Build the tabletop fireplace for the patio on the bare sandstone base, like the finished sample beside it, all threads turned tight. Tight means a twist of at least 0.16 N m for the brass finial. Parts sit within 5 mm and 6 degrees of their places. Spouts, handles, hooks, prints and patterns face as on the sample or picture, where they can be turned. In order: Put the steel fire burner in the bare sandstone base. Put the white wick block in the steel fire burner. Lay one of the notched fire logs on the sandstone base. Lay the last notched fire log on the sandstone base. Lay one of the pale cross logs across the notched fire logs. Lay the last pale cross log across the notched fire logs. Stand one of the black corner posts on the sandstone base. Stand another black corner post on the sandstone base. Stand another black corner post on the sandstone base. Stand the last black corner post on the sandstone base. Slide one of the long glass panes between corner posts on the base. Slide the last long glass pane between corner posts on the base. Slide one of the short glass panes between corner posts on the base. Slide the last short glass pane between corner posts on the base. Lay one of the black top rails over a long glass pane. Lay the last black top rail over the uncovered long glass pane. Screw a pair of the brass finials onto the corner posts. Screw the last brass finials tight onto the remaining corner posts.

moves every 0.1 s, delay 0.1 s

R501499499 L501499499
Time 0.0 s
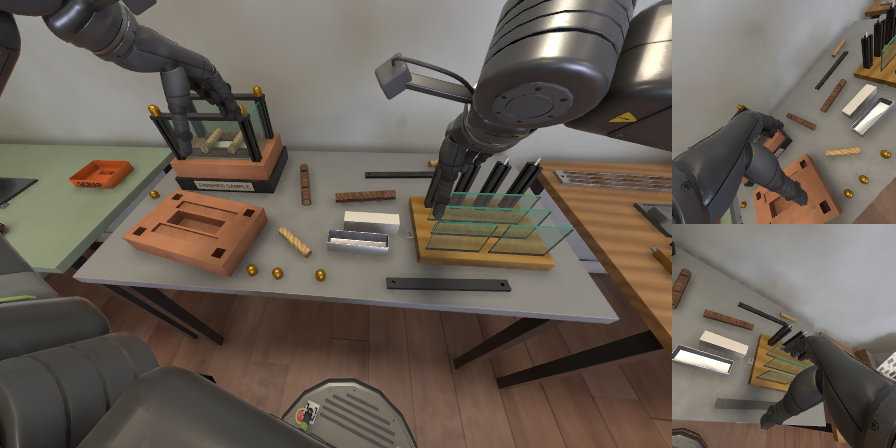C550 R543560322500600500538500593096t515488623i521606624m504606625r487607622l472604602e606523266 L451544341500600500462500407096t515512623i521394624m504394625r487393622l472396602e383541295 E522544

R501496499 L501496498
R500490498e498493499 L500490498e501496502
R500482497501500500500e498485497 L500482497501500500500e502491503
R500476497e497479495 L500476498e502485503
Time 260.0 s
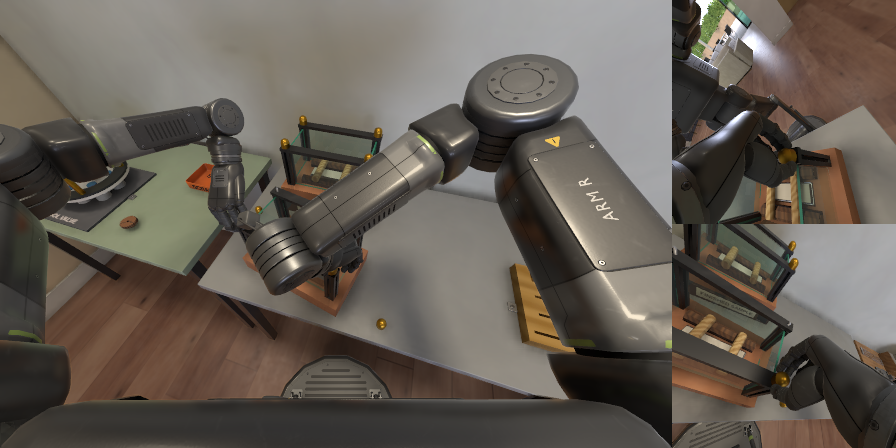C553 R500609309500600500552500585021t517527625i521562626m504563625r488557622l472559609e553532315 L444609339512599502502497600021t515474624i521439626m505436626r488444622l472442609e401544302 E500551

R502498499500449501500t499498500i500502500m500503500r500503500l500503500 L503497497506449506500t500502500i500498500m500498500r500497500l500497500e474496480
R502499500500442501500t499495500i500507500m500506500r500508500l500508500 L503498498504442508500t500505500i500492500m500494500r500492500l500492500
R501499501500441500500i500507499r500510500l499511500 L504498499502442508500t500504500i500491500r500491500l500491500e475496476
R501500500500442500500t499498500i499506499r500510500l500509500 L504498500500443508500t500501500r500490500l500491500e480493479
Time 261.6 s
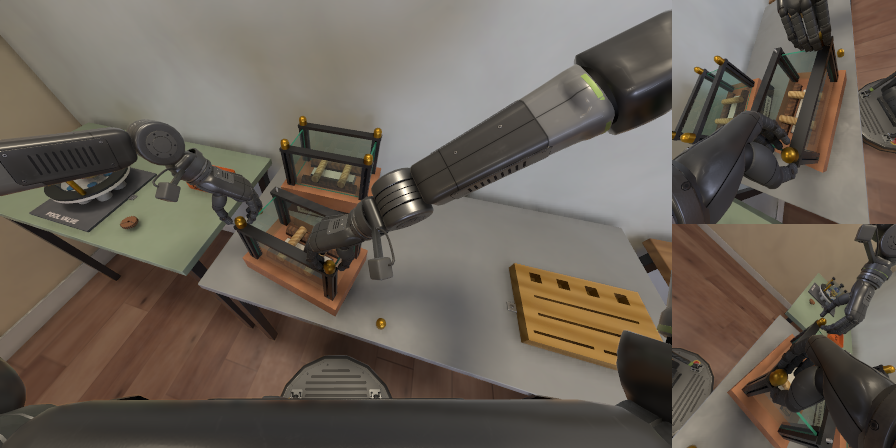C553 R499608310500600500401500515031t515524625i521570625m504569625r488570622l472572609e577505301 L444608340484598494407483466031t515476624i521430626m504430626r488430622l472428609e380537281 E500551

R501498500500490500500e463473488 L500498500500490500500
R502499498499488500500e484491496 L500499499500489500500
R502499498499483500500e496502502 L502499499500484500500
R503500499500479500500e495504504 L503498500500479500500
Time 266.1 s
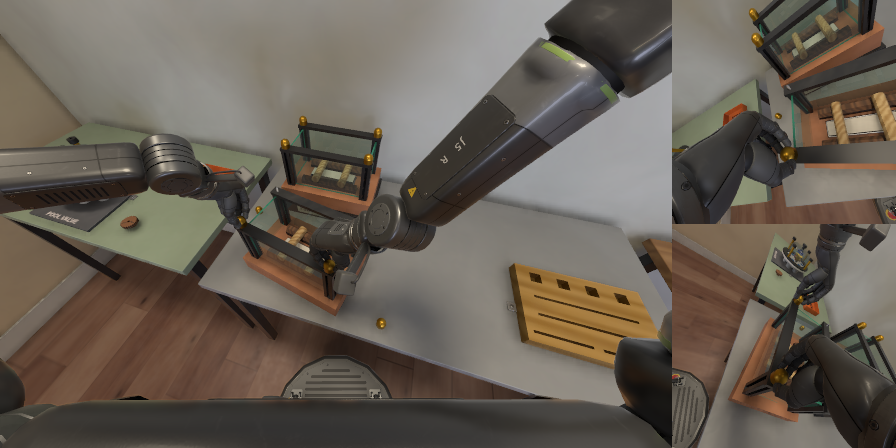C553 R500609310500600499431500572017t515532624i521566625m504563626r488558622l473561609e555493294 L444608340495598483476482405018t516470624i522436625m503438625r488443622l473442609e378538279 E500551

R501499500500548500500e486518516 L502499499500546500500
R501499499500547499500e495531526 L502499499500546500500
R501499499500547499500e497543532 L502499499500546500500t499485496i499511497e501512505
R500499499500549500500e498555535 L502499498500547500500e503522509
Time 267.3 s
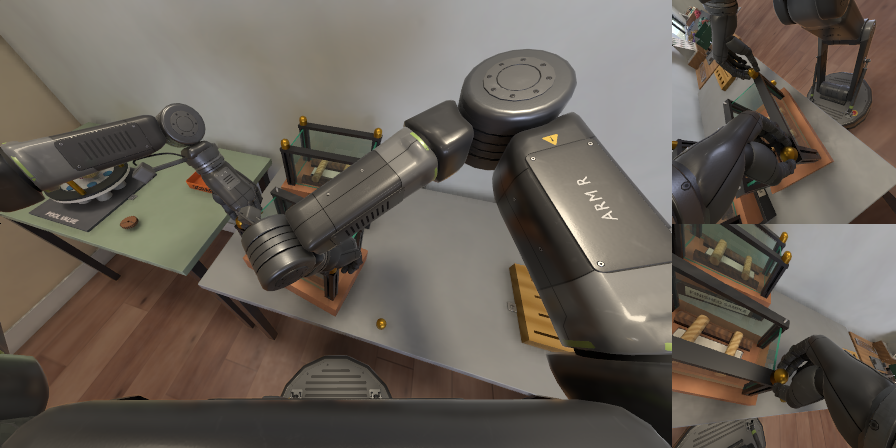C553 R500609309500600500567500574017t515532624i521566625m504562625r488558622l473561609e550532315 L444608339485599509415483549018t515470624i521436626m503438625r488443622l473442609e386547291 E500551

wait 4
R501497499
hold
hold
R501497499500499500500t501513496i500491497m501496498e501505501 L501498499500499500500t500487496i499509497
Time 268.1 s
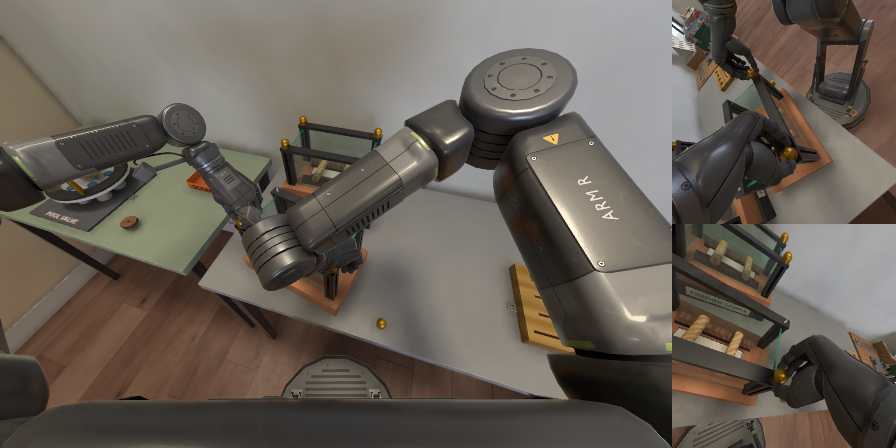C553 R500609309500600500567500574017t515532624i521566625m503562625r488558622l473561609e551532315 L445608339485598509415483549018t515470624i521436626m503438625r488443622l473442609e387547291 E500551

R501496499500496500500t500506498i500496499m500498499e504507502 L501497499500496500500t500495499i500504499m500502499
R502496499500487500500t500499500i500501500m500501500 L501497499500487500500t500501500i500499500m500499500
R502497499501476500500t500499500r500501500l500501500 L501498499500476500500t500501500i500499500m500499500r500499500l500499500
R502497499501461500500t500499500i500502500m500502500r500503500l500503500 L501498500500461500500t501502500i500498500m500498500r500497500l500497500
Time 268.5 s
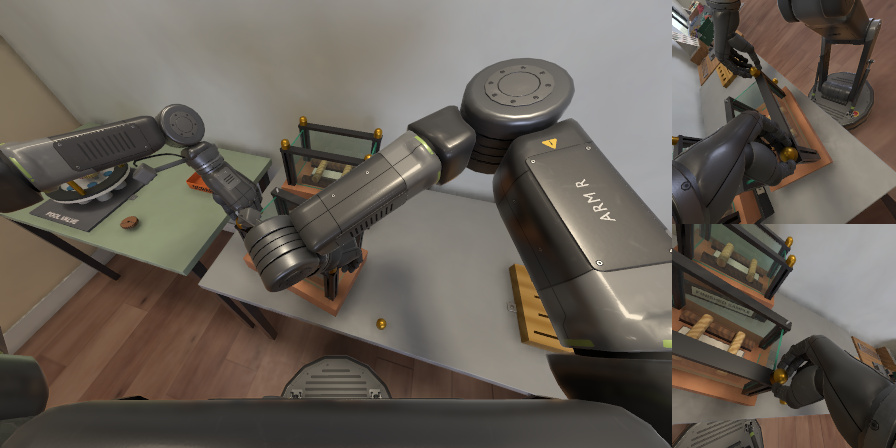C553 R500609309500600499557501582021t516530625i521567626m503563625r488558622l473561609e554533315 L445608339484599506409483538021t515471624i522435626m503436626r488443622l473442609e385547288 E500551

R501498499500449500500t500499500i500502500m500502500r500504500l500504500e541494499 L501498500500449500500t501502500i500498500m500498500r500496500l500496500
R501499500500445500500t500496500i500504500m500505500r500506500l500506500 L501498501500445500500t500504500i500496500m500495500r500494500l500494500
R502500500500447501500t499494500m500505500r500509500l500509500e553495492 L502499501500447500500i499495500m500495500r500490500l500491500
R502500500500449501500t499494500i500501500r500508500 L501499501500449500500i499497500r500490500l500491500
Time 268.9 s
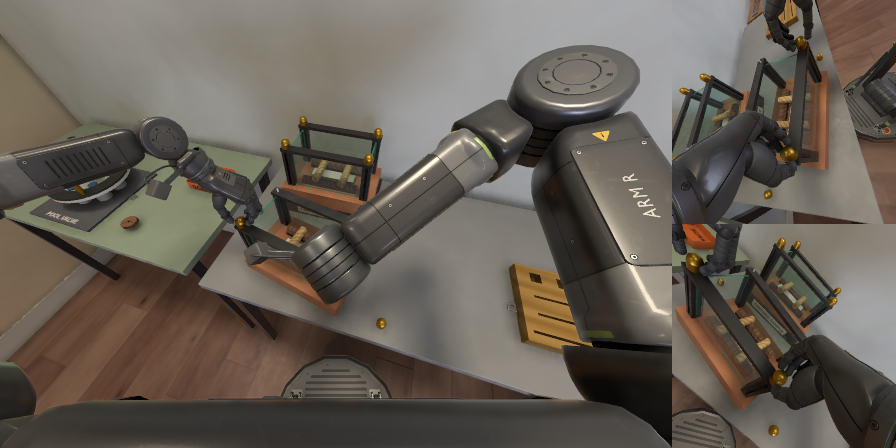C553 R500608310501600500491500600027t516527625i521571626m503567625r488564622l473566609e572530314 L444608340483598495406482471027t515474624i522432626m503433626r488438622l473436609e378545280 E500551

R501499500500449500500t499498500i500498500m501502500e551493485 L500499500500450500500m501499499l500493500
R500499499500449500500i500498500 L500498500500451500500i500501499r500497500
R500499499499448500500e533484482 L500498500500451500500
R501500499499454501500e517475484 L500499500500455500500
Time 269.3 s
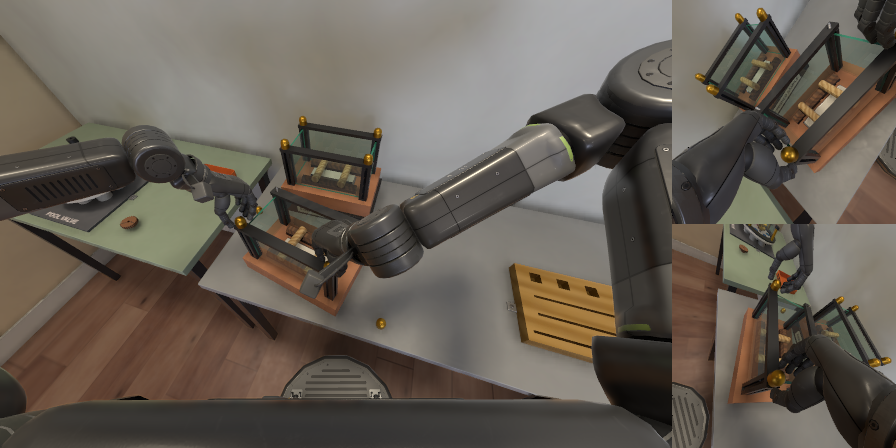C553 R500608310501600500433501574032t515523625i521570626m504570625r488570622l473572609e587528309 L444608340489598486440482422031t515476624i521430626m504431625r488430622l472428609e376543277 E500551

R500498501499468502500 L500499500501468500500e504502506
R500498501500480501500 L500499500501480500500
R500499500500485500500 L500499499500486500500
R500500498499486500500 L501498499500487500500
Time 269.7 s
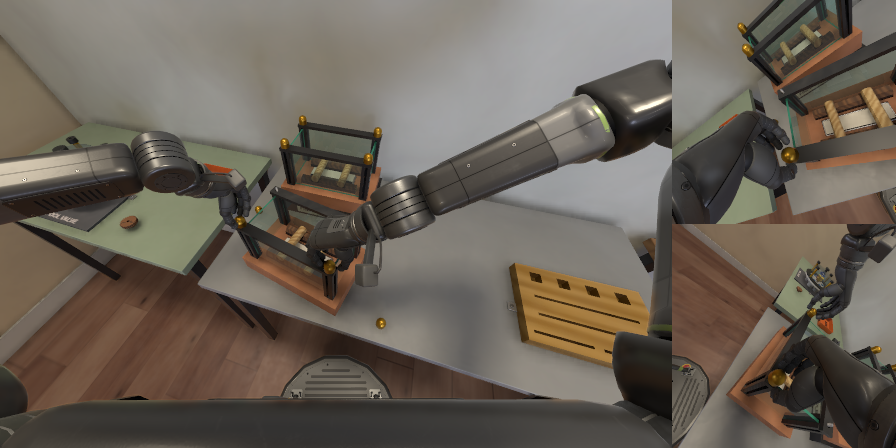C553 R500608310501600500405501530031t515523625i521570626m504570625r488570622l473572609e588516304 L444607340498599483486483402031t515476624i521430625m504431625r488430622l472428609e378543279 E500551

R500499499500487501500 L501499499500486500500
R500499501501487501500e497497501 L501499499500486500500
R501499500500486500500e515522507 L501499499500487500500
R502499499500482500500e524542510 L501499499500484501500
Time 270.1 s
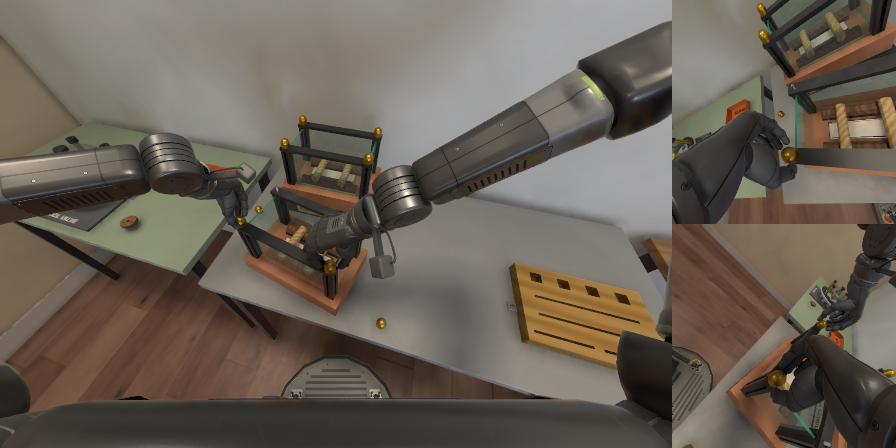C553 R499608310500600501401500511031t515523625i521570626m504570625r488570622l473572609e587515304 L444608340502599483506483402031t515476624i521430625m504431625r488430622l472428609e380543282 E500551

R502500499500476500500e526557511 L501500499499478501500
R502499499500471500500e519564511 L500499499499473500500
R501499499500468500500e508561510 L500498499500470500500
R500499499500460500500 L500499498500462500500
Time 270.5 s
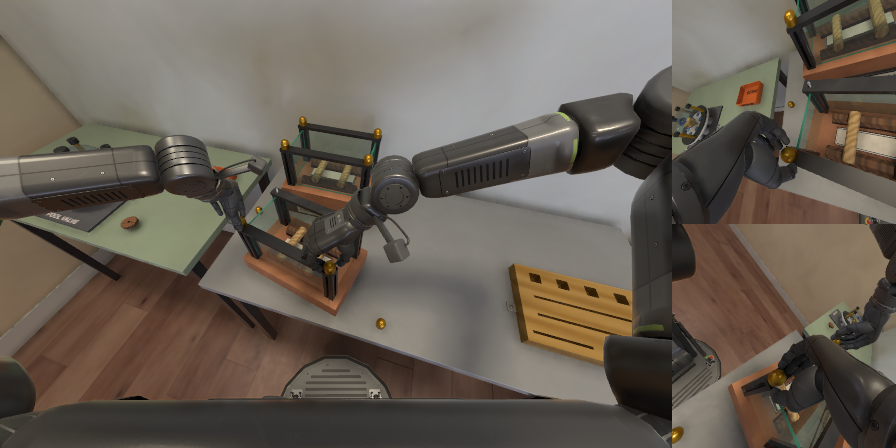C553 R499609310501600500402501482031t515523625i521570626m504570625r488570622l473572609e594533307 L444608340506598483532482407031t515476624i521430625m504431625r488430622l472428609e381543285 E500551

R500500498500450500500 L499499498500453500500e522497524
R500499498500444500500 L499498498500448500500
R500499498500445500500e458513515 L499498498500446501500e525498524
R500499498500461500500 L500499497500445500500
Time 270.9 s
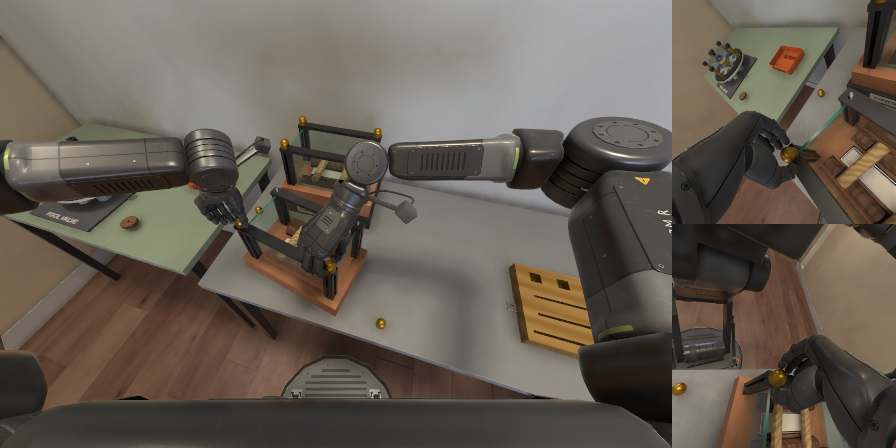C553 R499608310500600500441500419031t515524625i521570626m504570625r488570622l473572609e582550314 L444608340516598491586482452031t515476624i521430625m504431625r488430622l472428609e391542296 E500551

R501499499500483500500 L501499497500448500500e521495517
L501499497500464500500
R502499499 L502498499500484501500e509493506
hold
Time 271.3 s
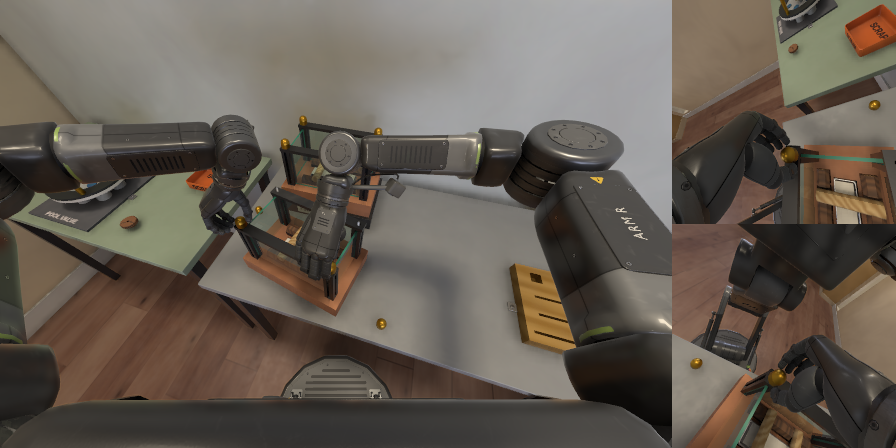C553 R499608309500600499463499407031t515524625i521570626m504570625r488570622l473572609e579550315 L444608339518598501598482507031t515476624i521430625m504431625r488430622l472428609e397540300 E500551

hold
L500499499
hold
hold
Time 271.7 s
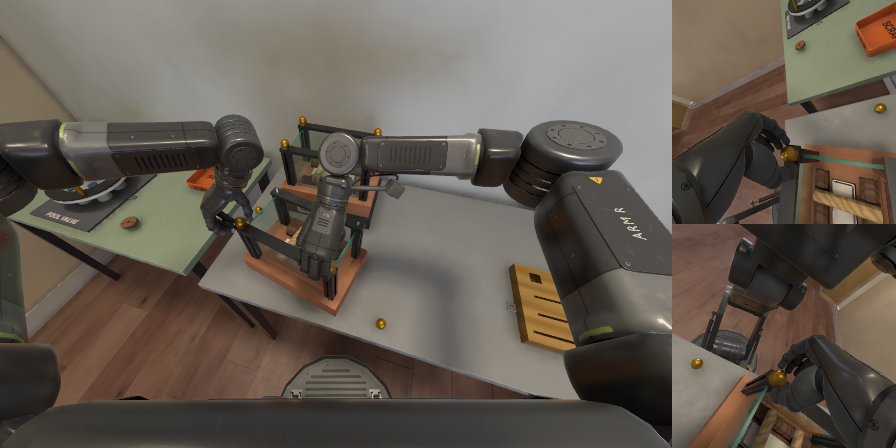C553 R499608309500600500462500407031t515524625i521570626m504570625r488570622l473572609e578550315 L444608340517599502598483511031t515476624i521430625m504431625r488430622l472428609e398540300 E500551

R501500499
hold
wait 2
R501500498t500506500i500495500m500495500r500495500l500496500 Lt500496500i500503500m500503500r500505500l500504500
R501501498t500507500i500494500l500495500 L501500499t500495500m500504500l500505500
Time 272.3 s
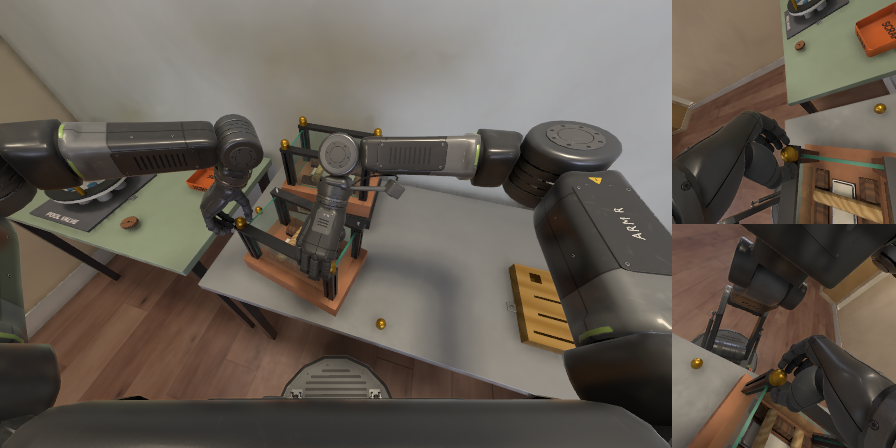C553 R499609309500600500462500407029t515524625i521569626m504569625r488570622l473572609e578550315 L444608340517598502598483510030t515475624i521431625m504431625r488430622l472429609e397540300 E500551

R501501498i500494500m500495500r500494500 Li500503500r500505500l500505500
Ri500498500m500495500r500494500l500495500 Lt500496500i500503500m500504500r500505500l500506500
Rt500500499m500495500r500494500l500495500 Lt500496500i500503500m500504500r500505500l500506500
Rm500495500r500494500l500495500 Lt500501500i500503500m500504500r500505500l500506500
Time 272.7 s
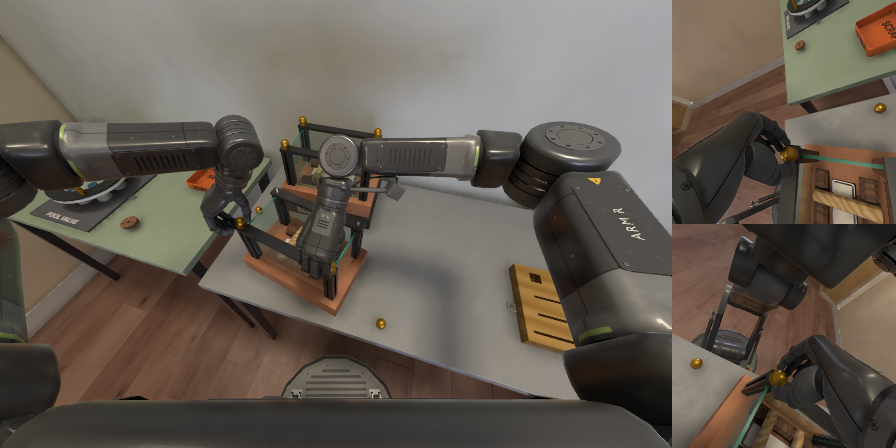C553 R499609309500600500462500407021t515528625i521566626m504563626r488563622l473566609e578551315 L444608340517598502598483510022t515471624i521434625m504435625r488436622l472435609e398540300 E500551

Rm500494499r500494500l500495500 Lt500498499i500501500m500499500r500502500l500501500
R501499499501501500500t501509498i500494498m500499499r500497500l500495500 L501499499500501500500t501491497i500503499m500501499
R501499499501507500500t501516497i500492498m500499499 L501499499500507500500t502483495i500505498m500502499
R501499500500516500500t501516496i500492498 L501499499500516500500t502483495i500507498m500504499
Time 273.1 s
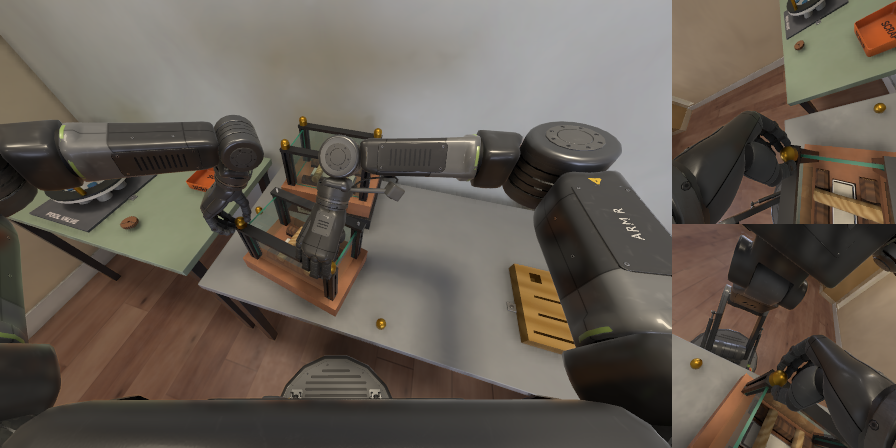C553 R499609309500600500459501409019t515529624i521565626m504561625r488557622l473559609e579550315 L444608340517598501598483507019t515469624i521435625m504436625r488439622l472437610e397540300 E500551

R501499499500533500500m500498499e526494492 L501499500500532500500i499508498
R501499499500547500500i499491497m500497498 L501499500500546500500t500486496i499509498m500505498
R502499499501551501500t503512497i499490497m500496498e536481485 L501499500500549500500l500501500e480497482
R501499499500548501500t504513496i499489497e526470486 L501499500501546500500
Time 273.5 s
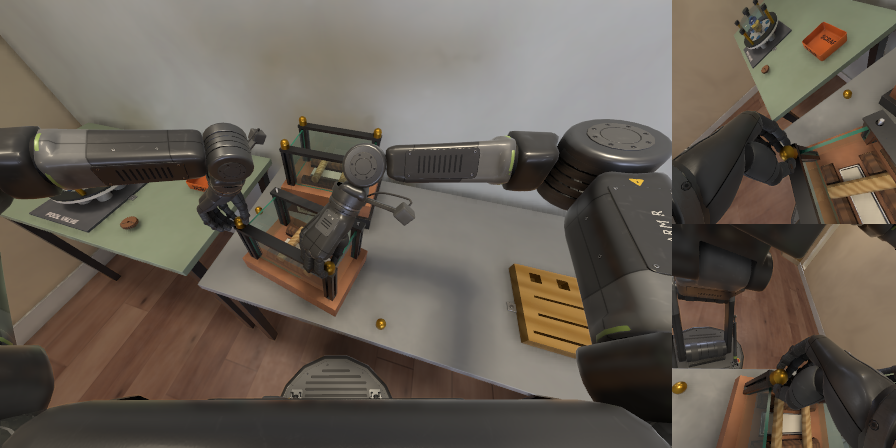C553 R499609309501600500421501439017t513531624i522565626m504561625r488557622l473558609e588548312 L444608340516598492590482461018t516468624i521434625m504436625r488439622l472437610e393540297 E500551

R501498499500543501500t504516495i499488496m500496498 L501499500501541500500
R500498499500535500500e505461491 L501499500500534500500
R500498499500530500500t504516495 L501499500500529500500
R501498499500528500500i499488497e494473495 L501499500500527500500
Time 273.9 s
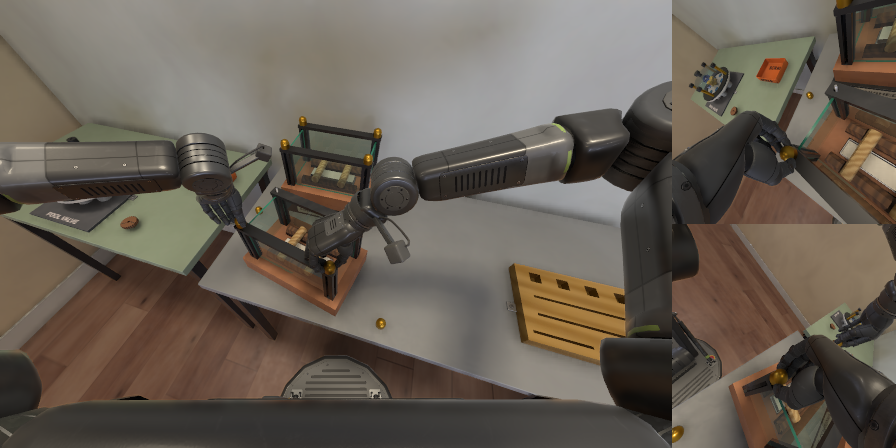C553 R499609310501600500400501491016t514531624i522565625m504560625r488557622l473558609e595535307 L444608340510598485557482419018t516468624i521434625m504436625r488439622l472438609e386539290 E500551

R501499498500528500500e503498498 L501499499500527500500
R501499498500532500500e510528502 L501499499500530500500t499486496
R501499499500536500500e510547505 L502499499500533500500
R501499501500539500500e501543508 L502499499501536500500
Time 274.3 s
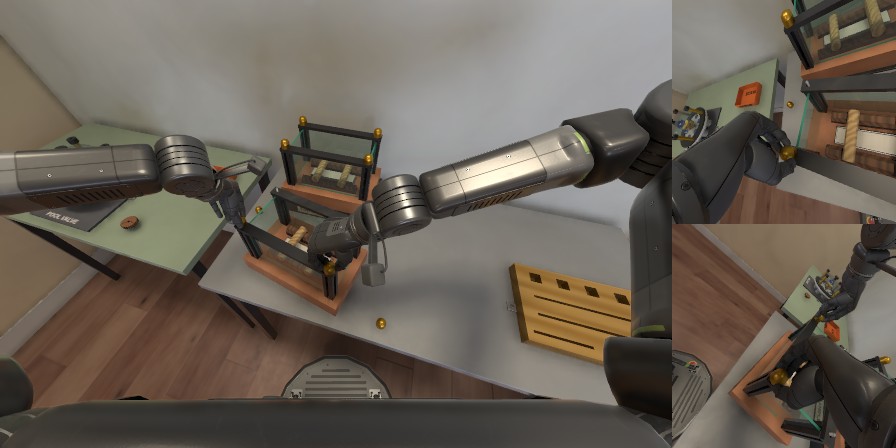C553 R499609309501600499408501539016t514531624i522565626m504560624r488557622l473558609e597538307 L444608340502598482513482403018t516468624i521435625m504436625r488439622l472438609e380540283 E500551

R501499501500543500500 L502499499501540500500
R500499500501548500500e468515517 L501499499500545500500
R500499499501550500500 L501499499500548500500
R501498498500550499500e447508518 L501499498500548499500e497506496
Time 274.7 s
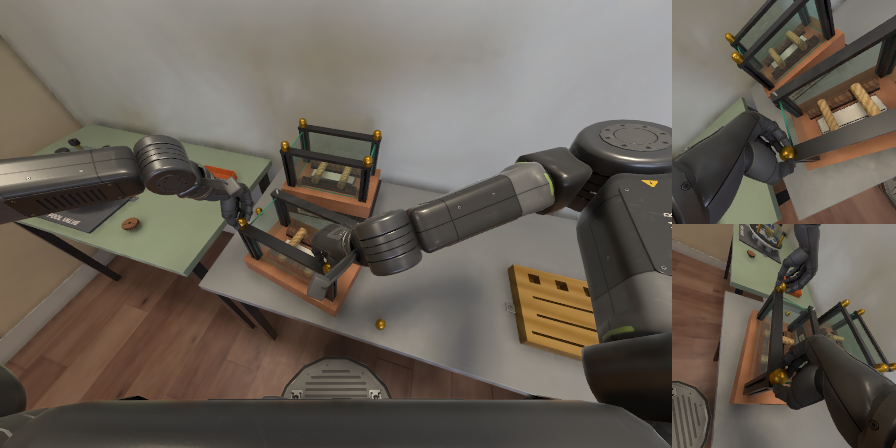C553 R499609309499600499450500587016t514531624i522565626m504560624r488557622l473558609e587547313 L444608340491598484454482413018t516468624i521435625m504436625r488439622l472438609e377542278 E500551

R501498499500551499500e444503516 L501499498500548499500
R501499500500551499500e443496512 L502499499500548500500t498487496i500509497
R501499499500551499500e441480506 L502499498501549500500e506512511
R501499498500554498500e440460500 L502499497501553500500
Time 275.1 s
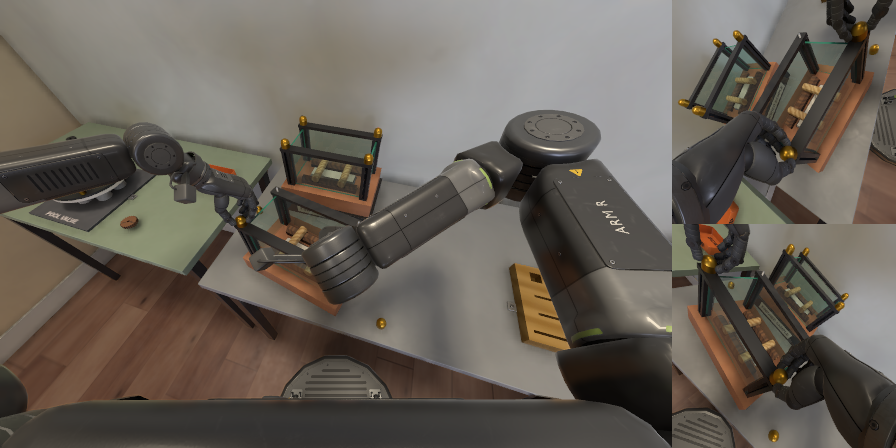C553 R500609309498600499520501598016t514531624i522565626m504560624r488557622l473558609e565545317 L444608340484598493409482462018t515468624i521435625m504436625r488439622l472438609e378544280 E500551

R501498498500555498500e450468497 L501499497500555500500
R502498498500538499500 L501499497500557500500
R502498498499516499500 L502499498500554500500
Rt505516496i498487496m501497500 L503499498500537500500
